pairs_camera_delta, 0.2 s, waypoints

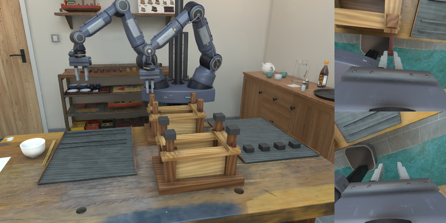R -486 -190 1373, 0 94 33, -100 -1 4, 40. L -99 -118 1369, 0 94 33, -98 6 -17, 15. Base. Camera 562, 0 -94 -34

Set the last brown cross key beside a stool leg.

R: position x=+0 y=+0 z=+0 | L: position x=+1 y=+22 z=+4 rotation rx=-0.1 ry=+0.0 rz=+0.1 grip=-15 | base forward=+0 left=+0 turn_left=+0.0
